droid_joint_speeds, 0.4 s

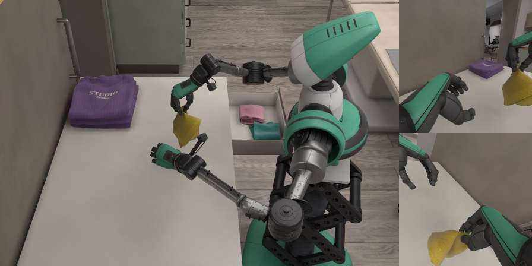R joints 70 15 -48 100 41 -92 31, 536 34 1049, 5 2 -100, 88 47 5, 3, tips 9 33 124, 21 50 126, 2 52 128, -13 49 123, -28 49 109. L joints 31 81 -28 115 98 -27 20, 523 235 1013, 18 -62 -77, -95 9 -29, 45, tips 15 -17 124, 21 -77 125, 4 -76 125, -12 -77 121, -27 -79 110. Torso joints 252. Base. Camera 134 1310 2139, 19 -72 -67, -97 -26 1

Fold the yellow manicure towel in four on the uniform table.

[0.17, -0.09, -0.18, -0.06, -0.25, -0.21, 0.60, 1.00, 0.000, 0.000, 0.000, 0.000, 0.000, 0.000, 0.000, 0.000, 0.000, 0.000, 0.000, 0.000, 0.000, 0.000, 0.000, -0.13, 0.11, -0.12, 0.24, -0.89, 0.41, 1.42, 0.53, 0.000, 0.000, 0.000, 0.000, 0.000, 0.000, 0.000, 0.000, 0.000, 0.000, 0.000, 0.000, 0.000, 0.000, 0.000, 0.002, 0.000, 0.000, 0.000]
